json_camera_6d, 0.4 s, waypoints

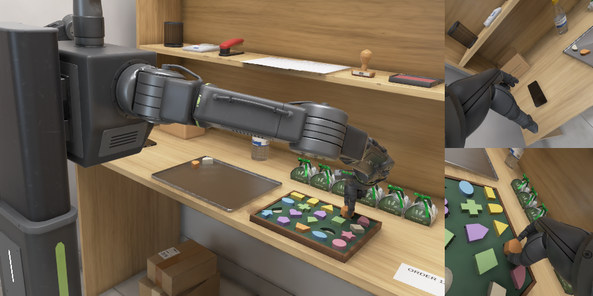R 344 163 1128, -6 94 33, 8 -33 94, 16, tips 13 19 105, 13 59 105, 5 37 55, -8 36 49, -18 34 44. L -403 -234 1427, -5 94 33, -66 22 -72, 81, tips 13 10 103, 18 -89 104, 3 -90 105, -11 -90 102, -24 -88 86. Base. Camera 552, 5 -94 -33
{"right": {"position": [0.344, 0.163, 1.128], "rotation": [-0.995, -0.082, 0.056, 0.080, -0.327, 0.942], "gripper": 0.016, "thumb": [0.013, 0.019, 0.105], "index": [0.013, 0.059, 0.105], "middle": [0.005, 0.037, 0.055], "ring": [-0.008, 0.036, 0.049], "little": [-0.018, 0.034, 0.044]}, "left": {"position": [-0.403, -0.234, 1.427], "rotation": [0.752, 0.252, -0.609, -0.657, 0.217, -0.722], "gripper": 0.081, "thumb": [0.013, 0.010, 0.103], "index": [0.018, -0.089, 0.104], "middle": [0.003, -0.090, 0.105], "ring": [-0.011, -0.090, 0.102], "little": [-0.024, -0.088, 0.086]}, "base": [0.000, 0.000, 0.000]}

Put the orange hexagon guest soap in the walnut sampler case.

{"right": {"position": [0.343, 0.174, 1.132], "rotation": [-0.995, -0.083, 0.053, 0.078, -0.327, 0.942], "gripper": 0.001, "thumb": [0.014, 0.027, 0.103], "index": [0.014, 0.051, 0.104], "middle": [0.005, 0.037, 0.055], "ring": [-0.008, 0.036, 0.048], "little": [-0.018, 0.034, 0.044]}, "left": {"position": [-0.403, -0.234, 1.427], "rotation": [0.752, 0.250, -0.610, -0.657, 0.216, -0.722], "gripper": 0.081, "thumb": [0.013, 0.010, 0.103], "index": [0.018, -0.089, 0.104], "middle": [0.003, -0.090, 0.105], "ring": [-0.011, -0.090, 0.102], "little": [-0.024, -0.088, 0.086]}, "base": [0.000, 0.000, 0.000]}
